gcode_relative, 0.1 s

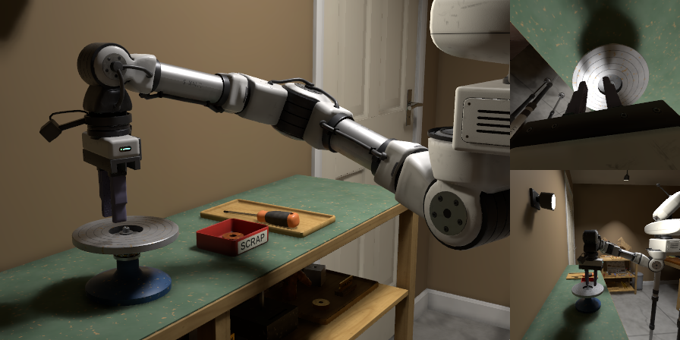R 708 252 146, 1 -1 -100, 96 -29 1, 29. Base. Camera -30 855 405, 60 -78 -21, -79 -61 -1

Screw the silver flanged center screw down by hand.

G91 G1 X1.1 Y-3.0 Z0.4 A-0.1 B0.2 C11.3 S18.7
